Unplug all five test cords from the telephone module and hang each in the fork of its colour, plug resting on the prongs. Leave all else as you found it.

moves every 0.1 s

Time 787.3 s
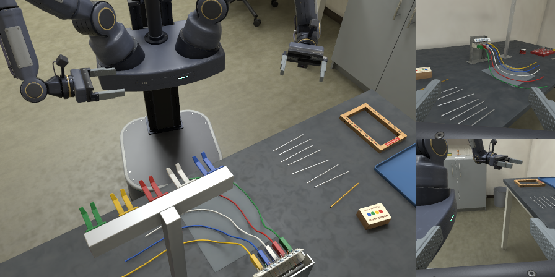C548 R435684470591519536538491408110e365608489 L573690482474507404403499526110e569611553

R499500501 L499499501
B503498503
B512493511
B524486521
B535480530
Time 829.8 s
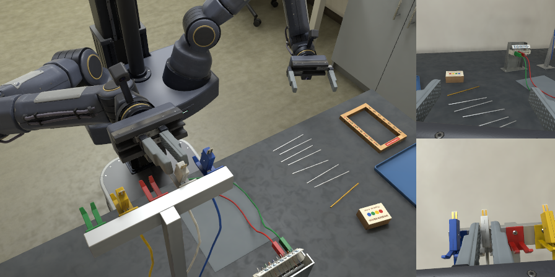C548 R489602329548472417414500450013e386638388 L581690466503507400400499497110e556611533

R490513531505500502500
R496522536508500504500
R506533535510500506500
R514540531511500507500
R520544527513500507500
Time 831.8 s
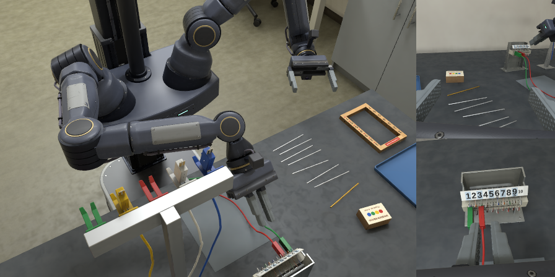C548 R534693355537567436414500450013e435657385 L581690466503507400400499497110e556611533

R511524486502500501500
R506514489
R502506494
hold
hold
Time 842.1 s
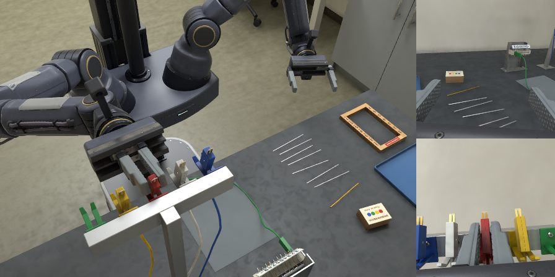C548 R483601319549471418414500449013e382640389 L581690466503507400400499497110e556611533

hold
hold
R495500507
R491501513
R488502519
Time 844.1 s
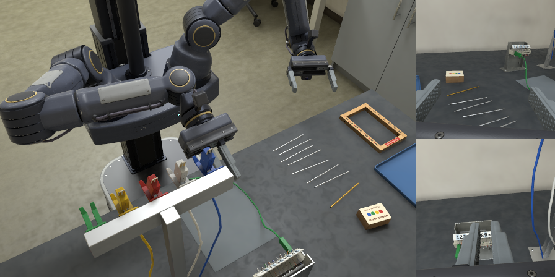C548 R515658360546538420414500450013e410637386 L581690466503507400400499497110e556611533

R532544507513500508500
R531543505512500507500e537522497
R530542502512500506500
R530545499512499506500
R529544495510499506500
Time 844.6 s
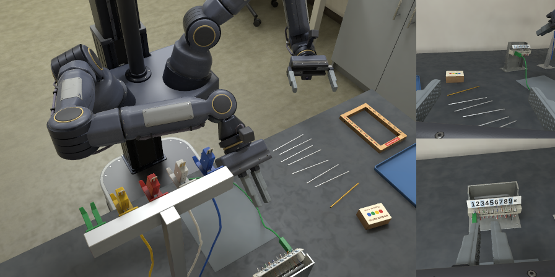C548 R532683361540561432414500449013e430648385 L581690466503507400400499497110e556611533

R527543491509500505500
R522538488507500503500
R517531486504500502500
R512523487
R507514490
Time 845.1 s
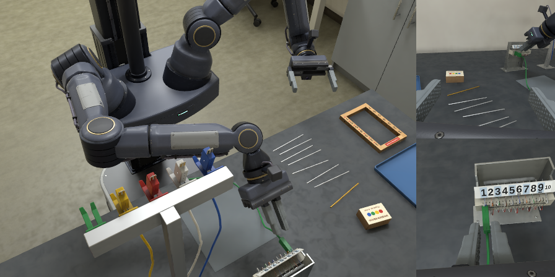C548 R543701354536569437413500450013e443658388 L581690466503507400400499497110e556611533

R502506494e502509500
hold
hold
hold
R499498500
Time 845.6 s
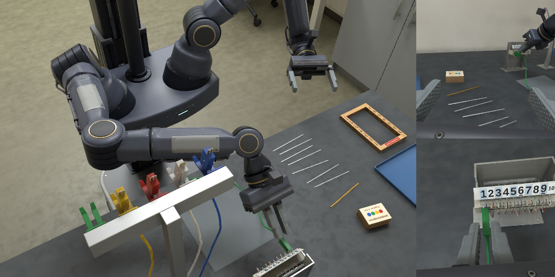C548 R543702353536569437414500450013e444660388 L581690466503507400400499497110e556611533

hold
hold
hold
hold
R500501498
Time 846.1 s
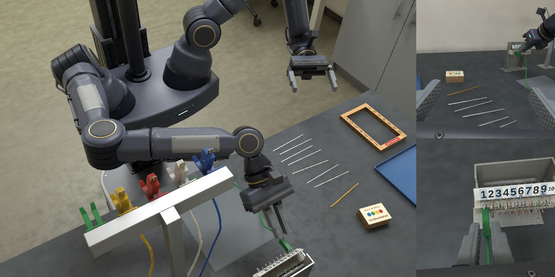C548 R543702353536569437414500450013e444660388 L581690466503507400400499497110e556611533

R501504495
R503507494
R503508493
R503508493
R503507493
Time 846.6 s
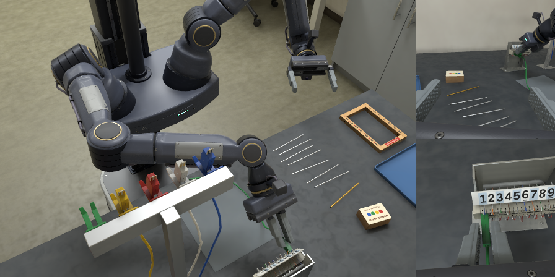C548 R546706349536569437414500450013e446662389 L581690466503507400400499497110e556611533

R502505495
R501503496
R500501498
hold
hold
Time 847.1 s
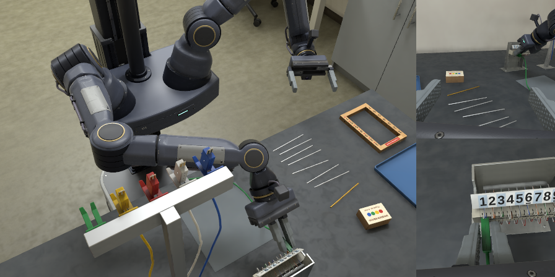C548 R546707348536569437414500450013e447664389 L581690466503507400400499497110e556611533

hold
hold
hold
R498498500
hold
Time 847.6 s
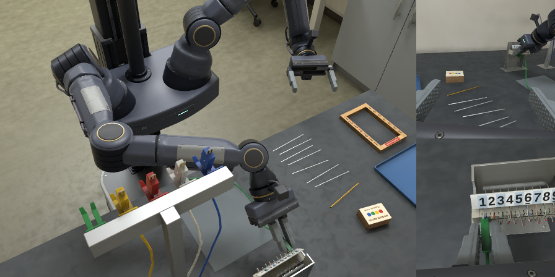C548 R546707348536569437414500450013e447663389 L581690466503507400400499497110e556611533

hold
hold
R499499500500500500487
hold
hold
hold
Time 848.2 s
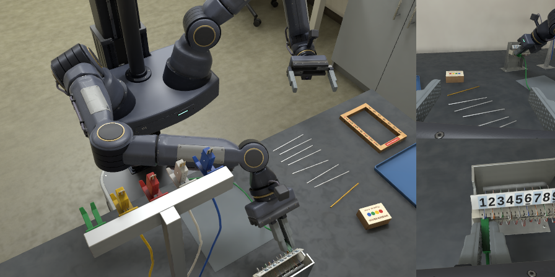C548 R546707348536569437414500450009e447663389 L581690466503507400400499497110e556611533

hold
hold
R497499503
R495499507
R492499512
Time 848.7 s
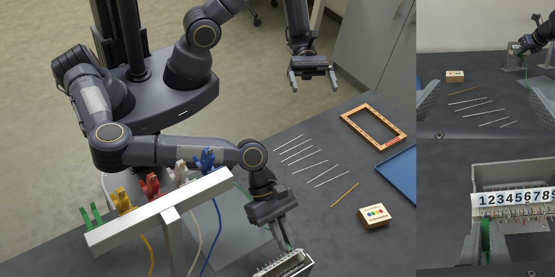C548 R546707349537568437414500450009e446663389 L581690465503507400400499497110e556611533

R490499515
R489498514
R488497514
R480490514499500499500
R471480513496500498500
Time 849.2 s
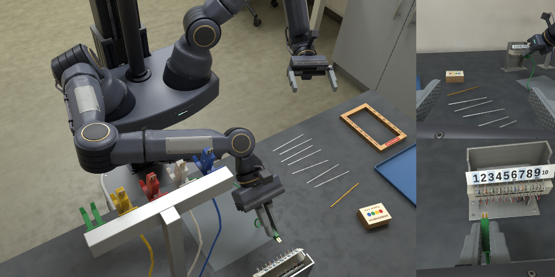C548 R538704357537567436414500450009e439661386 L581690466503507400400499497110e556611533

R463470509494500496500e465486490
R460464505492500495500e459484491
R460462500491500495500e459481494
R460458496490500494500e457479497
R460457493489500494500e457479500
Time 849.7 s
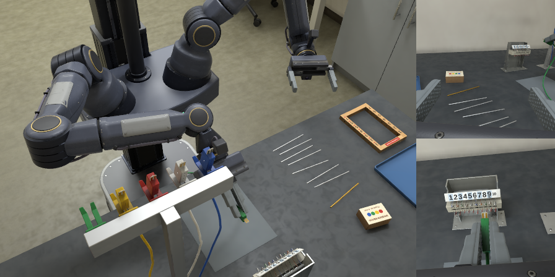C548 R517684357543552426414500449009e418651382 L581690466503507400400499497110e556611533

R461457492489500494500e457480503
R462457491489501493500e457483505
R462457489488500493500
R463457488488500493500
R463455487487500492500
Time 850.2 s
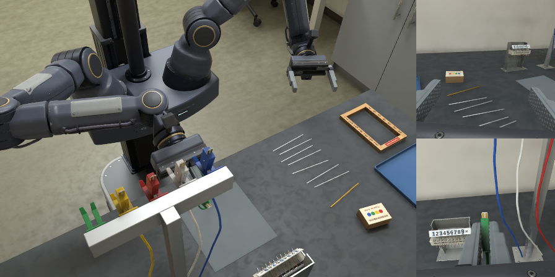C548 R499663352548532418414500449009e393641386 L581690466503507400400499497110e556611533

R465456487487500493500
R464455485487501493500e460494515
R466456485488500493500
R466456484488500492500
R467456484488500493500
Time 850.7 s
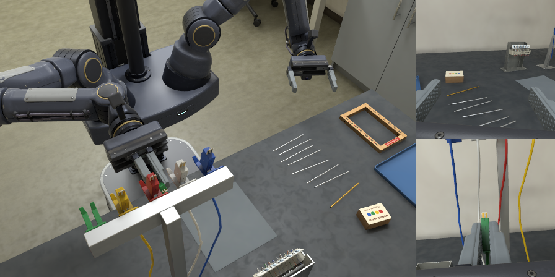C548 R478637343551503414414500449009e372637395 L581690466503507400400499497110e556611533

R467455482488500493500
R468454480488500493500
R470455478489500493500
R473455476489500494500
R475455474490500494500
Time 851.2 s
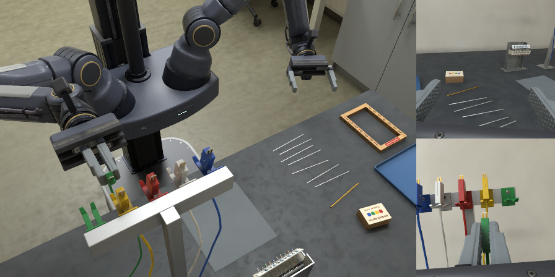C548 R463613331550480416414500449009e360639402 L581690466503507400400499497110e556611533

R481460472492500495500
R488464470494501496500
R496473474496501498500
R502483480498500499500
R503492489
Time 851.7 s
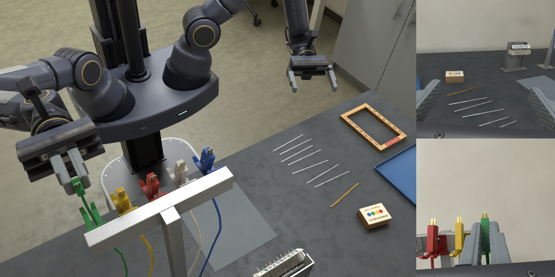C548 R460599317548471417414500450009e363639399 L581690466503507400400499497110e556611533

R501498496
hold
R499499501
hold
hold
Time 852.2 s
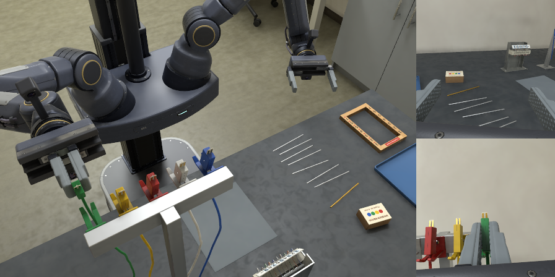C548 R460599317548471417414500450009e364639398 L581690466503507400400499497110e556611533

hold
hold
R500500502
hold
R499499501
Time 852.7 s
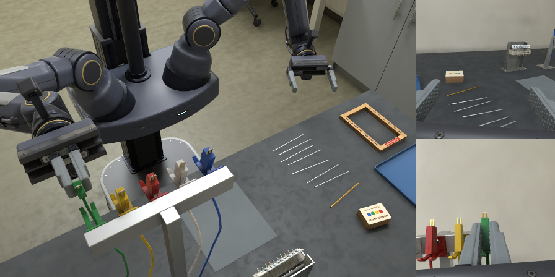C548 R460599317548471417414500450009e364639398 L581690466503507400400499497110e556611533

hold
hold
hold
hold
hold
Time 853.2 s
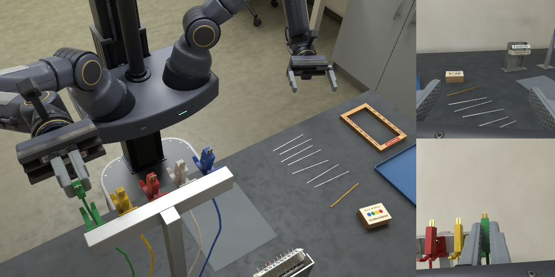C548 R460599317548471417414500450009e364639398 L581690466503507400400499497110e556611533

R501500498
R503500494
R504500493
R505499493
R504499493
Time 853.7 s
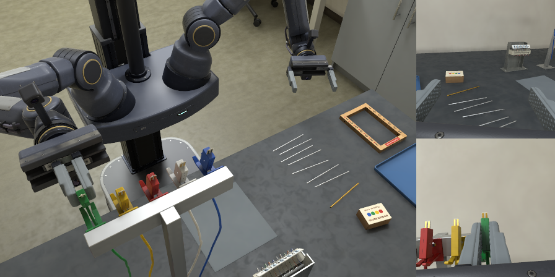C548 R462599313548471417414500450009e367640396 L581690466503507400400499497110e556611533

R504500493
R504501493
R504502493
R503503494
R502504496
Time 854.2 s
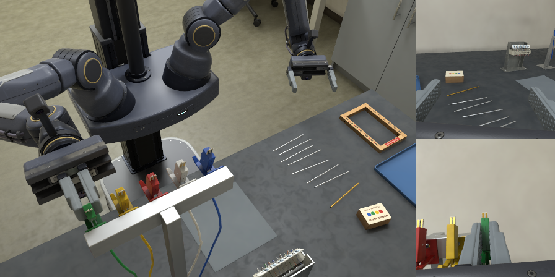C548 R465600309548471417414500450009e371641394 L581690466503507400400499497110e556611533

R500503498
hold
hold
hold
hold
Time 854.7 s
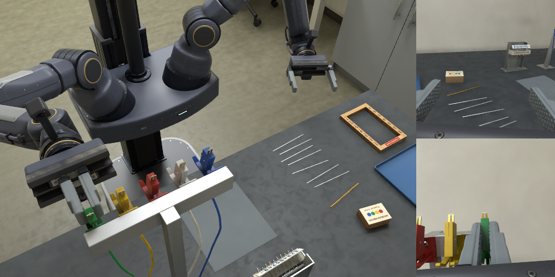C548 R465601309548471417414500450009e371642393 L581690466503507400400499497110e556611533

hold
R499499501500500500525
hold
hold
hold
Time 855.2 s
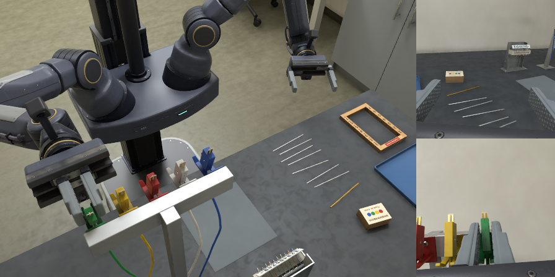C548 R465601309548471417414500450021e371642393 L581690466503507400400499497110e556611533

hold
hold
hold
hold
R497499504
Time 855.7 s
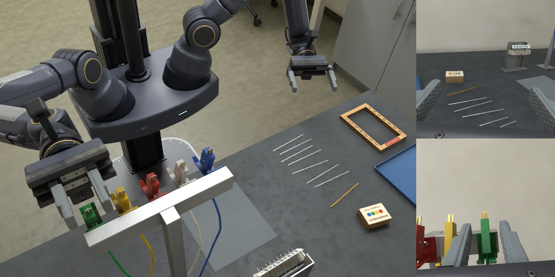C548 R465601309548471417414500450034e371642393 L581690466503507400400499497110e556611533

R494500510
R490501517
R487502522
R484501527501500500500
R483501530503500502500
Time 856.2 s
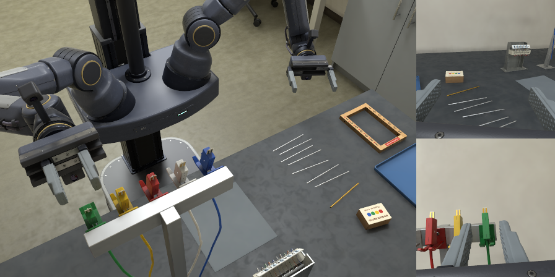C548 R459602318548471417414500450034e363641398 L581690466503507400400499497110e556611533

R483501536506500504500
R483501542510500506500
R485502545512500506500
R489503542511500506500
R493503534508500505500
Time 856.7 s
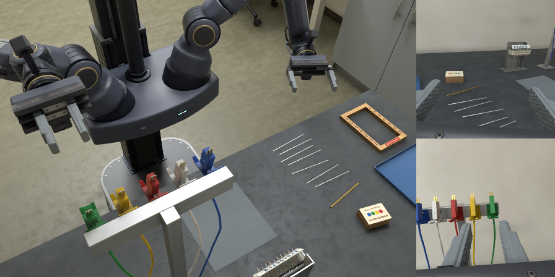C548 R451604341550492414414500450034e352620424 L581690466503507400400499497110e556611533

R497501524505500503500
R498500513503500501500
hold
R499499501
hold
hold
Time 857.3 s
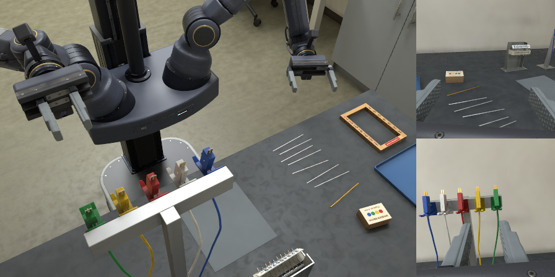C548 R450604346550496414414500450034e351616431 L581690466503507400400499497110e556611533

hold
R498499501
hold
R498499501
hold
hold
